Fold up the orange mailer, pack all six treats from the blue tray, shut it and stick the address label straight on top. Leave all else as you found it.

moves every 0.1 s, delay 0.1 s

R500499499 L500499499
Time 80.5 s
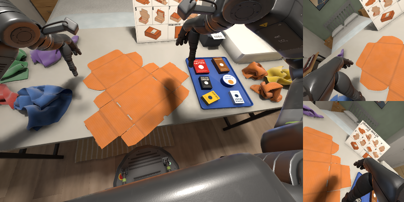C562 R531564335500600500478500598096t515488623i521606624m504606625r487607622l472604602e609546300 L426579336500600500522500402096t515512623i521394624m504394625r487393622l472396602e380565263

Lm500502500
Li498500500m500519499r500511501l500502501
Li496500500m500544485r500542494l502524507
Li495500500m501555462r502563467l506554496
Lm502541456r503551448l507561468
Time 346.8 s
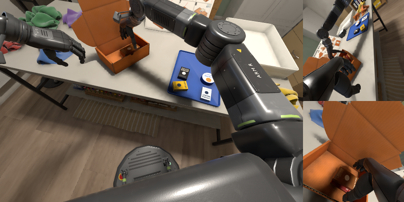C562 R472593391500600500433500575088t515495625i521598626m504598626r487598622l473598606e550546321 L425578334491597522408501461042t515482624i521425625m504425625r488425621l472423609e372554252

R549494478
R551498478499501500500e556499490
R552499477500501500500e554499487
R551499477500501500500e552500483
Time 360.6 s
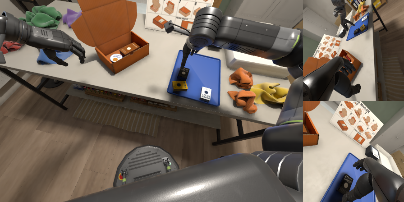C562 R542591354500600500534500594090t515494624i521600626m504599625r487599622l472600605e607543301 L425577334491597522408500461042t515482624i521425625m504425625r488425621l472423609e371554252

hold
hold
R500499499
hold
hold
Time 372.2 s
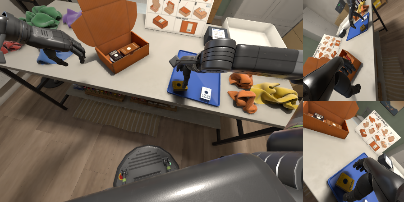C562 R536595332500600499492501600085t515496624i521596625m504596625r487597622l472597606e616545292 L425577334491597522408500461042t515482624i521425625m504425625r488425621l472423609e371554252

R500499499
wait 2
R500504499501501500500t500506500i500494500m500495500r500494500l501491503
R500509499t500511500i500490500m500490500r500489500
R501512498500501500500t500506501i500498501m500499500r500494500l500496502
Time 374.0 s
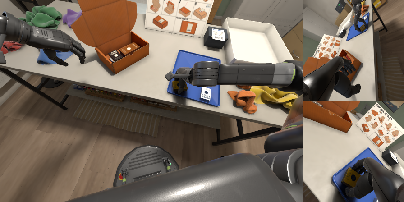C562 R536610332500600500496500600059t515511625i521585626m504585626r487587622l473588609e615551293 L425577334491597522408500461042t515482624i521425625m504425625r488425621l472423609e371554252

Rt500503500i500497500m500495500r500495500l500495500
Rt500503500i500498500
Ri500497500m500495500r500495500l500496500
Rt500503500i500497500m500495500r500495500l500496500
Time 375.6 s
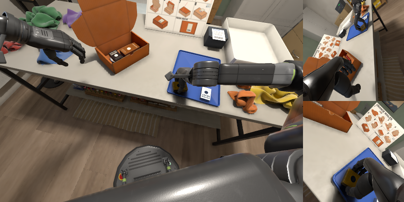C562 R536610332500600500496500600046t516515624i521575625m504576625r488576622l473572609e615551293 L425577334491597522408500461042t515482624i521425625m504425625r488425621l472423609e371554252

R500461500
R499451500t500517497
R487457505500497500500m500496499
R469473514500492500500e478485523
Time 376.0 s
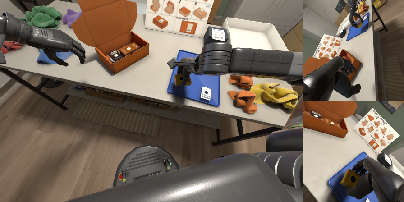C562 R535594332500600500495500600045t516514624i521574625m504575625r487575621l472571609e615546293 L425577334491597522408500461042t515482624i521425625m504425625r488425621l472423609e371554252

R455489522500488500500
R449494525500486500500
R449494524500486500500
R450493523501487500500
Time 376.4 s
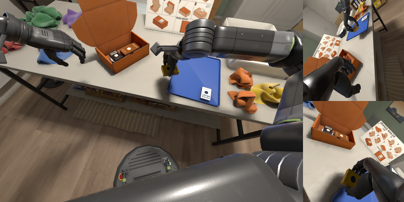C562 R518589341501600499479501598045t516514624i520574625m504575625r487575621l472571609e604542304 L425578334491597522408500461042t515482624i521425625m504425625r488425621l472423609e371554252

R450494523501487500500
R450495524501487501500e461496520
R450496524500487501500
R450497525501488501500
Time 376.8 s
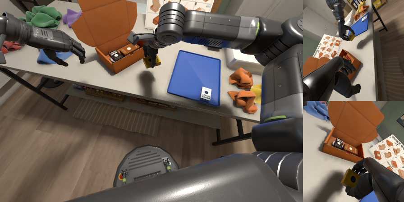C562 R497587351501600500461501592045t516514624i520574625m504575625r487575621l472571609e587541314 L425577334491597522408500461042t515482624i521425625m504425625r488425621l472423609e371554252

R451499524501489501500
R450500525501490501500
R451500524501490500500
R450499524501489500500
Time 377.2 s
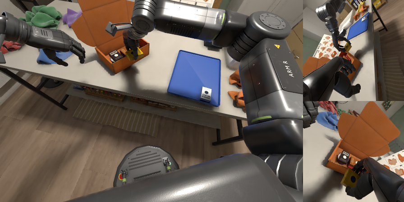C562 R476587362500600499447501585045t516514624i520574625m504575625r487575621l472571609e569541320 L425577334491597522408500461042t515482624i521425625m504425625r488425621l472423609e371554252

R451499524501489501500e448503502
R451501525501489501500e445504498
R461510523501492501500
R474527519
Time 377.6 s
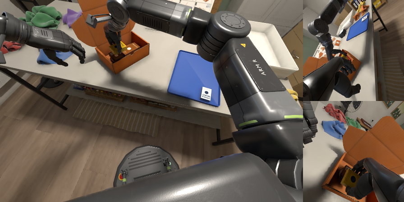C562 R456587372501600499434501575045t516514624i520574625m504575625r487575621l472571609e547542321 L425578334491597522408500461042t515482624i521425625m504425625r488425621l472423609e372554252

R487534514
R496528507
R500516503
hold
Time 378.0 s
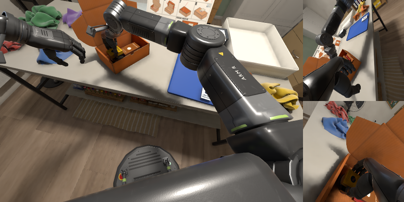C562 R450599376500600500433500574045t516514624i520574625m504575625r487575621l472571609e536549319 L425577334491597522408500461042t515482624i521425625m504425625r488425621l472423609e372554252

R501501499
Rt499518498i500489498m501495499r500498500
hold
hold
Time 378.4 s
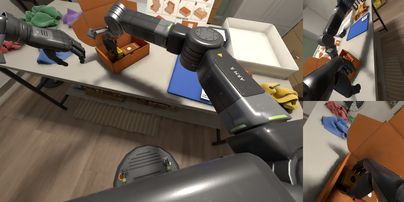C562 R450600377500600500433500575045t515514624i521574625m504575625r487575621l472571609e535550319 L425577334491597522408500461042t515482624i521425625m504425625r488425621l472423609e372554252

hold
R503499499
hold
hold
hold
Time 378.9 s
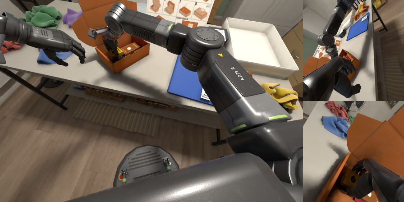C562 R450600377500600500433500575045t515514625i521574625m504575625r487575622l472571609e536550319 L425577334491597522408500461042t515482624i521425625m504425625r488425621l472423609e372554252

Rt500514498i500492499m500496499
Rt500505500i500497500m500499500r500499500
Rt500499500i500501500m500501500r500501500l500501500
Rt500499500i500501500m500501500r500502500l500502500
Rt500498500i500502500m500502500r500502500l500503500
Rt500498500i500502500m500503500r500503500l500503500
Rt500495500i500507500m500506500r500507500l500507500
Ri500508500m500507500r500508500l500512500
Rt500498500l500512500
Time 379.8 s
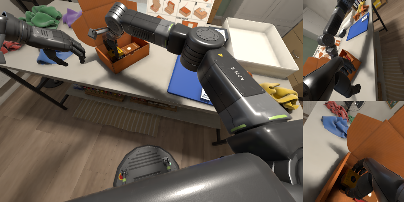C562 R451600377500600500433500575056t515509625i521580626m504581625r487581622l472577610e536551319 L425577334491597522408500461042t515482624i521425625m504425625r488425621l472423609e372554252

hold
hold
Rm500501500
R502496499
R503485497
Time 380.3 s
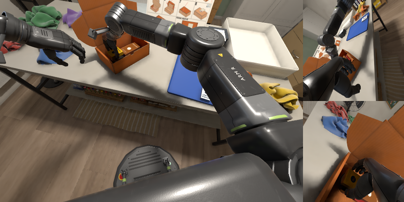C562 R451600377500600500433500575061t515508625i521584625m504585625r487585622l472587609e536550319 L425577334491597522408500461042t515482624i521425625m504425625r488425621l472423609e372554252

R506473495
R516468487500499500500e522482504
R530471479500498500500e540482505
R543482475500496500500
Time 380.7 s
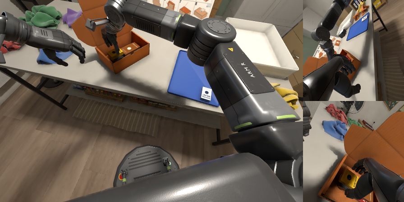C562 R455590373500600500433500574061t515508625i521584625m504585625r487585622l472587609e541546320 L425577334491597522408501461042t515482624i521425625m504425625r488425621l472423609e372553252

R550492475499495500500
R553499475499494499500
R553499475499494499500
R553499475499494500500e557501488
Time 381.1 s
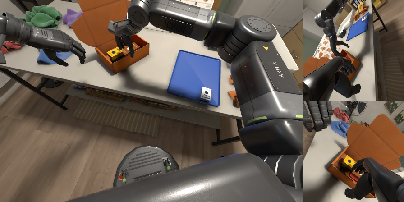C562 R474587363500600501428500569061t515508625i521584625m504585625r487585622l472587609e563544321 L425578334491597522408500461042t515482624i521425625m504425625r488425621l472423609e371554252

R553499475499494500500e555500484
R554499475499494500500
R553499475499493500500
R553500475499493500500
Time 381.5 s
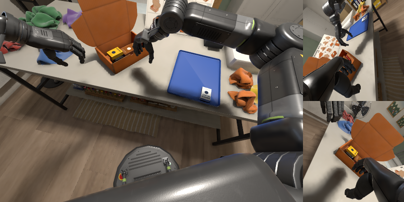C562 R495587353500600501422499563061t515508625i521584625m504585625r487585622l472587609e587544314 L425577334491597522408501461042t515482624i521425625m504425625r488425621l472423609e371554252

R553500475500493499500
R553500475499493499500
R553500475499493500500
R553500475499493500500
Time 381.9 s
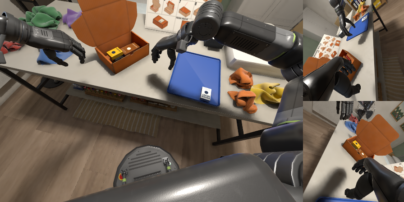C562 R517587343500600501417500555061t515508625i521584625m504585625r487585622l472587609e607546302 L425577334491597522408500461042t515482624i521425625m504425625r488425621l472423609e371554252

R553500475500493500500
R552500476500493499500
R552500475499493499500
R552500475499492500500
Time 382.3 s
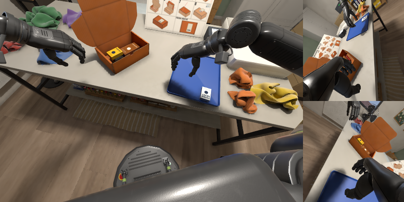C562 R538587334500600501412500547061t515508625i521584625m504585625r487585622l472587609e622547283 L425577334491597522408500461042t515482624i521425625m504425625r488425621l472423609e371554252

R553500476499492500500
R553500476499493500500
R550502476499494500500
R539514481500495500500e509500462
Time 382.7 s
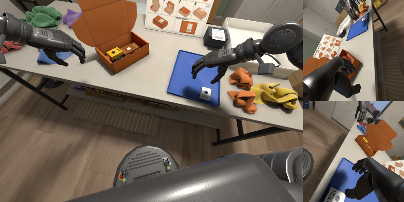C562 R559587324499600500407499538061t515508625i521584625m504585625r487585622l472587609e632546261 L425577334491597522408500461042t515482624i521425625m504425625r488425621l472423609e371554252

R526525487500496499500
R511519494
R504508498
R500500500
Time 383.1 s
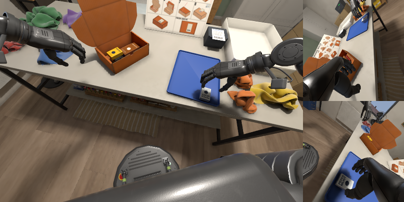C562 R568595320500600501406500533061t515508625i521584625m504585625r487585622l472587609e634546250 L425578334491597522408500461042t515482624i521425625m504425625r488425621l472423609e371554253

hold
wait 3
R498499499
hold
R498499499
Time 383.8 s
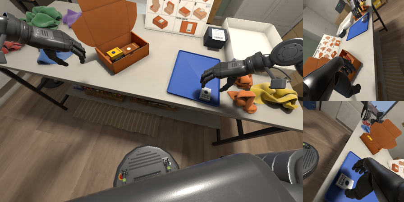C562 R568595320500600500406500533061t515508625i521584625m504585625r487585622l472587609e634546250 L425578334491597522408500461042t515482624i521425625m504425625r488425621l472423609e371554252

hold
hold
hold
R501513499
R502526499500501500500
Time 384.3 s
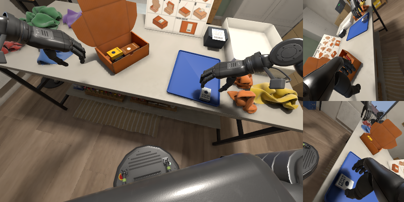C562 R568595320500600500406500533061t515508625i521584625m504585625r487585622l472587609e634546250 L425578334491597522408500461042t515482624i521425625m504425625r488425621l472423609e371554252

R503529498
R502523499500501500500
R500518499
R499515499
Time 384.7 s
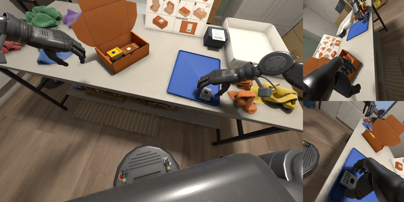C562 R569606319500600500406500534061t515508625i521584625m504585625r487585622l472587609e634546250 L425578334491597522408500461042t515482624i521425625m504425625r488425621l472423609e371554252

R500508499
R500502499
R500499499
hold
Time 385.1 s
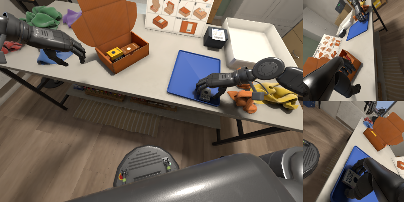C562 R569610319500600500406500535061t515508625i521584625m504585625r487585622l472587609e634546251 L425578334491597522408500461042t515482624i521425625m504425625r488425621l472423609e371554252

hold
Rt500504500i500495500m500495500r500495500l500496500
hold
Rt500504500i500495500m500495500r500495500l500496500
Rt500504500i500495500m500495500r500495500l500497500
Rt500504500i500495500m500495500r500495500l500496500
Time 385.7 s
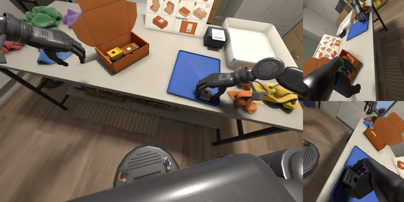C562 R569610319500600500406500535053t515512625i521580625m504580625r487581622l472583610e634546251 L425578334491597522408500461042t515482624i521425625m504425625r488425621l472423609e371554252

Rt500504500i500495500m500495500r500495500
Rt500504500i500495500m500496500r500495500l500497500
Rt500504500i500495500m500496500r500495500l500496500
Rt500500499i500499500m500495500r500495500
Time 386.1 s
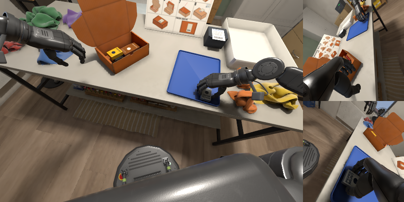C562 R569610319500600500406500535044t515516625i521574626m504574625r487575622l472579610e634546251 L425578334491597522408500461042t515482624i521425625m504425625r488425621l472423609e371554252

Rt500502499i500499499m499500500r500499500l500496500
Rt500509499i500496499r500499500l500494500
Rt500517498i500492499m500499499r500499500
Rt501520497i500490498m501496499r500498499
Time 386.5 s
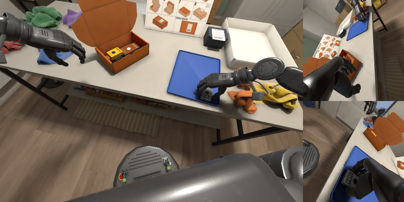C562 R569610319500600500406500535043t516515624i521573625m504573625r487572622l472574610e634546251 L425578334491597522408500461042t515482624i521425625m504425625r488425621l472423609e371554252

Rt500518497r501497499
R500490499t500518497i499489498m500495499l500498500
R500475499
R498460500
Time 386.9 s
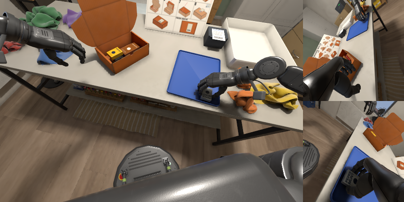C562 R569609319500600500406500535040t516517624i521572625m504573625r488573622l472570610e634546250 L425578334491597522408500461042t515482624i521425625m504425625r488425621l472423609e371554252

R496451502
R485459509500502500500
R469476521500505500500
R456491530500507500500
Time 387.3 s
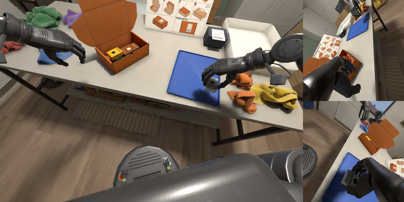C562 R565591322500600500407500537040t516517625i521572626m504573625r488572622l472568610e634546252 L425577334491597522408500461042t515482624i521425625m504425625r488425621l472423609e371554253

R452496534500507500500
R453496534500507500500
R453495533500507500500e475500553
R453495532501507500500e473497549
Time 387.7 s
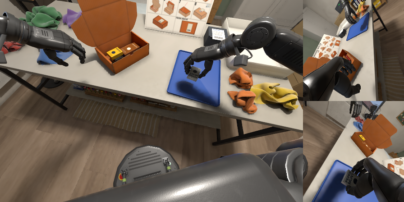C562 R548590334500600499410501544040t515517625i521572626m504573625r488572622l472568610e627548274 L425578334491597522408500461042t515482624i521425625m504425625r488425621l472423609e371554252

R453495533502508500500
R453496533501508500500
R452495534501507500500
R453495533501507500500
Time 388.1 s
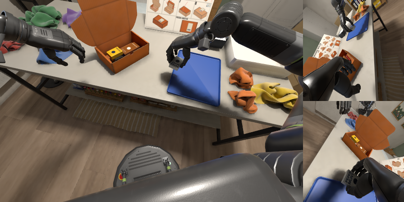C562 R527588350500600499416501555040t515517625i521572626m504573625r488572622l472568610e615547293 L425577334491597522408500461042t515482624i521425625m504425625r488425621l472423609e371554252

R453495533501507500500
R453496533501507501500e454495532
R453498533501507500500e451494529
R454499533501507500500e449496526
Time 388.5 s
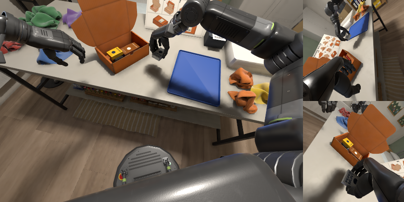C562 R507587364500600499422501563040t515517625i521572626m504573625r488572622l472568610e597546309 L425578334491597522408500461042t515482624i521425625m504425625r488425621l472423609e371554252

R454500534501506500500e446498523
R454499535501506500500
R454498534502506500500
R454500533502506500500
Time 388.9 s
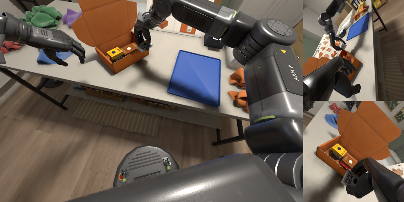C562 R488587377500600499428501569040t515517625i521572626m504573625r488572622l472568610e575544318 L425577334491597522408500461042t515482624i521425625m504425625r488425621l472423609e371554252

R455501533501506500500
R462511530501505500500
R474529523
R488537515
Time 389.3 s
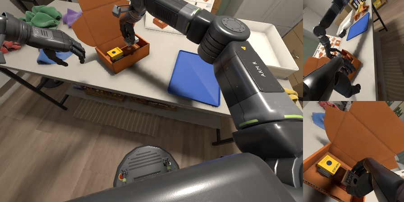C562 R471590390501600499433501574040t515517625i521572626m504573625r488572622l472568610e549545321 L425578334491597522408500461042t515482624i521425625m504425625r488425621l472423609e372554252

R498529508
R502516503
hold
hold
